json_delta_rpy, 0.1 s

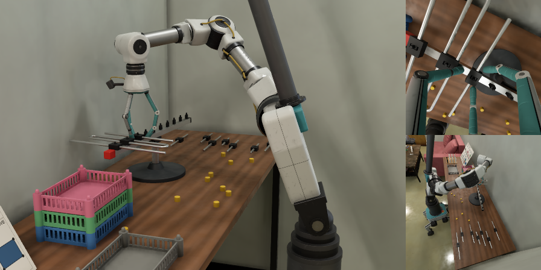R 575 -159 163, 0 0 -100, -31 -95 0, 48, tips 0 -30 199, 27 15 199, -27 15 199. Base. Camera 140 1525 597, 13 -96 -24, -99 -13 0

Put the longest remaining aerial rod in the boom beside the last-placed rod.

{"arm": {"position": {"x": 0.0, "y": -0.1, "z": 5.4}}}
